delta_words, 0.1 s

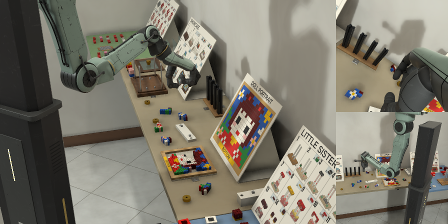R 25 781 1872, 2 100 -1, 99 -2 12, 20, tips 22 29 129, 23 84 130, 8 52 90, -13 49 79. Base. Camera 940, -2 43 90, 100 5 0

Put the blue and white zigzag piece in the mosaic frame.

R left 3 down 42 away 33 ccw 1 close 1t500500500i500499500m499500500r500499499 B500500500
